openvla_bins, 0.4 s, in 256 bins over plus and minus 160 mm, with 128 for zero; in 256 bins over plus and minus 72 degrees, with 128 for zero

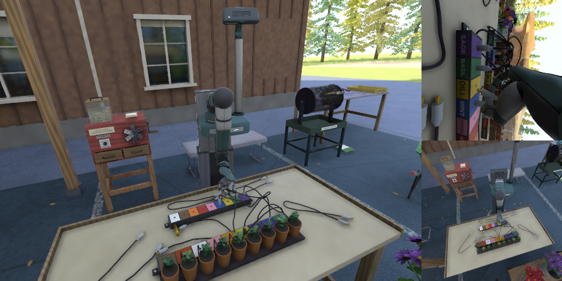R 65 274 1040, -42 86 -30, 72 12 -68, 2, tips 20 34 107, 22 56 108, 7 46 62. Base. Camera 712, -5 -93 -37

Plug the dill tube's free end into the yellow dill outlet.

134 139 116 128 127 128 0 126 129 127 128 127 128 128 128 128 128 128 128
